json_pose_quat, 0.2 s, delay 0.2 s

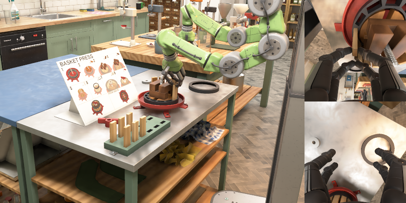R 479 -342 193, 5 -19 -98, -98 -21 -1, 89, tips 19 -52 147, 18 53 147, -18 53 147, -18 -52 147. L 438 27 142, -12 -44 -89, 97 -24 -1, 9, tips 18 11 146, 18 -14 146, -18 -7 147, -18 7 147. Base. Camera 87 1549 630, 28 -89 -36, -95 -30 2
{"right": {"position": [0.479, -0.342, 0.193], "rotation": [0.058, 0.773, -0.627, 0.076], "gripper": 0.089, "thumb": [0.019, -0.052, 0.147], "index": [0.018, 0.053, 0.147], "middle": [-0.018, 0.053, 0.147], "ring": [-0.018, -0.052, 0.147]}, "left": {"position": [0.438, 0.027, 0.142], "rotation": [0.141, 0.765, 0.599, -0.188], "gripper": 0.009, "thumb": [0.018, 0.011, 0.146], "index": [0.018, -0.014, 0.146], "middle": [-0.018, -0.007, 0.147], "ring": [-0.018, 0.007, 0.147]}, "base": [0.000, 0.000, 0.000]}

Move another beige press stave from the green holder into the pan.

{"right": {"thumb": [0.019, -0.053, 0.147], "ring": [-0.018, -0.053, 0.147]}, "left": {"position": [0.444, 0.043, 0.167], "rotation": [0.140, 0.765, 0.599, -0.188], "gripper": 0.021, "thumb": [0.018, 0.018, 0.146], "index": [0.018, -0.021, 0.146], "middle": [-0.018, -0.015, 0.147], "ring": [-0.018, 0.016, 0.147]}}
